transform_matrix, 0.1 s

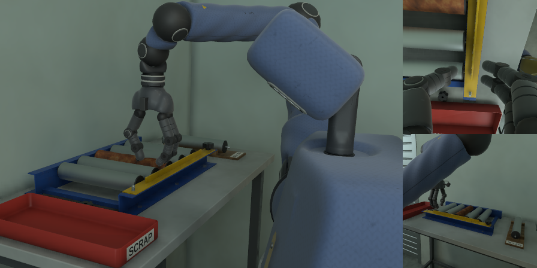R 471 -399 120, 1 1 -100, -98 20 -1, 44, tips 0 -34 177, 15 32 178, -15 33 178. Base. Camera 119 646 416, 20 -96 -21, -98 -22 3
matrix: -0.198 -0.980 0.011 0.471 -0.980 0.199 0.006 -0.399 -0.008 -0.009 -1.000 0.120; gripper: 0.044; thumb: 0.000 -0.034 0.177; index: 0.015 0.032 0.178; middle: -0.015 0.033 0.178
base: 0.000 0.000 0.000

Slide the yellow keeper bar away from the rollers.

matrix: -0.199 -0.980 0.003 0.464 -0.980 0.199 -0.005 -0.406 0.004 -0.004 -1.000 0.119
